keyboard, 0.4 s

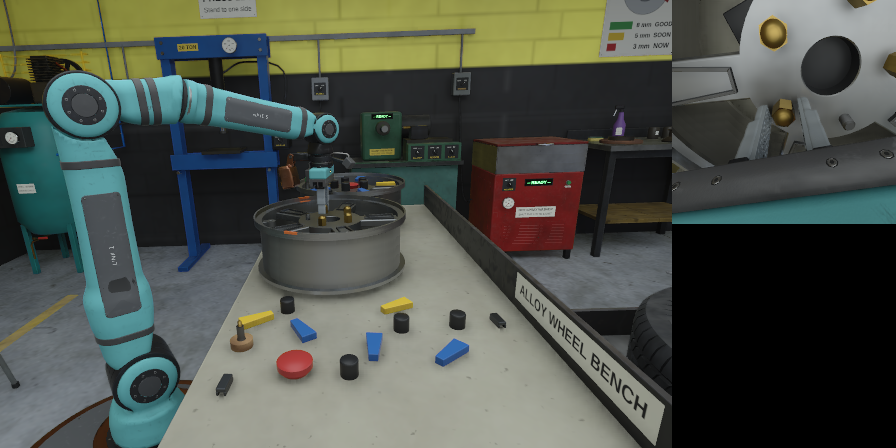R -45 277 1108, 0 100 0, -19 0 -98, 31. Base. Camera 435, -1 28 96, 100 3 0

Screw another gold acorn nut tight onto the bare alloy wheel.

> r1 x31
